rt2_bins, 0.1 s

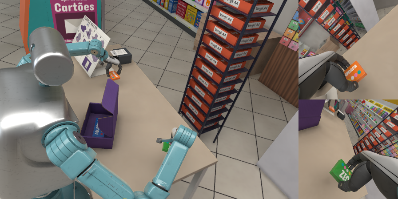R 530 -300 123, 0 0 -100, 71 71 0, 50, tips 15 14 124, 21 79 125, 4 79 125. L 560 328 114, 1 1 -100, -100 5 -1, 50, tips 15 -14 124, 21 -79 125, 4 -80 125. Base. Camera 14 -685 897, 50 58 -64, 82 -56 13

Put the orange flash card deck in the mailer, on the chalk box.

0 128 128 128 128 128 128 160 128 128 128 128 128 128 128 128 128 123 127 130 128 128 126 161 128 128 128 128 128 128 128 128 128 128 128 128
